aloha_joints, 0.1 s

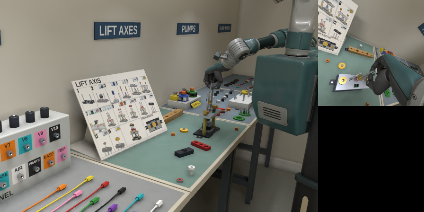R joints 120 46 -112 130 -115 72 -91, 476 -76 199, 5 0 -100, 100 2 5, 0, tips 17 36 106, 19 53 108, 6 45 62, -10 43 56, -22 41 51. Torso joints 694. Base. Camera -512 930 504, 78 -57 -27, -58 -81 5
[2.098, 0.796, -1.953, 2.277, -2.004, 1.264, -1.589, 0.00, 0.017, 0.036, 0.106, 0.019, 0.053, 0.108, 0.006, 0.045, 0.062, -0.010, 0.043, 0.056, -0.022, 0.041, 0.051, 0.694, 0.000, 0.000, 0.000]

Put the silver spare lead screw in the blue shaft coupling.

[2.095, 0.795, -1.955, 2.278, -2.009, 1.264, -1.585, 0.00, 0.019, 0.041, 0.104, 0.019, 0.048, 0.105, 0.006, 0.045, 0.063, -0.010, 0.043, 0.056, -0.021, 0.041, 0.051, 0.694, 0.000, 0.000, 0.000]
